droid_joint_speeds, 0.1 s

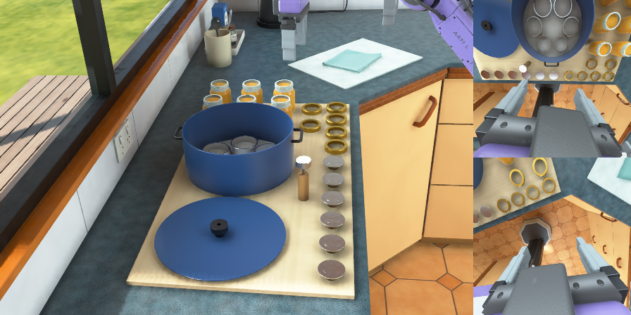R joints 151 78 59 122 -11 -139 98, 369 -324 320, 0 0 -100, 0 -100 0, 94. L joints 142 -6 37 60 14 -103 66, 551 16 345, 0 0 -100, 0 -100 0, 94. Torso joints 830. Base. Camera 240 1256 817, 31 -80 -51, -94 -32 -6

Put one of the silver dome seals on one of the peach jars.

[-0.06, -0.07, 0.01, -0.06, -0.05, 0.07, -0.07, 0.00, -0.04, 0.01, -0.01, -0.03, 0.00, -0.01, -0.02, 0.00, 0.000, 0.013, 0.000, 0.01]
